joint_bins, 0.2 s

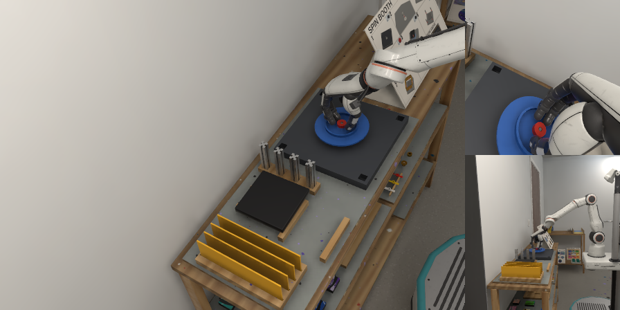R joints -10 5 117 -39 32 39, 624 71 86, -2 0 -100, 97 -23 -2, 30, tips 21 43 175, 33 94 177, 9 95 177, -14 59 83, -31 59 75. Torso joints 455. Base. Camera 158 1031 1159, 47 -48 -74, -81 -57 -15

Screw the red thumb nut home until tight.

136 127 129 168 115 71 64 129 125 129 128 128 128 128 127 128 128 127 133 128 127 132 128 128 128 128
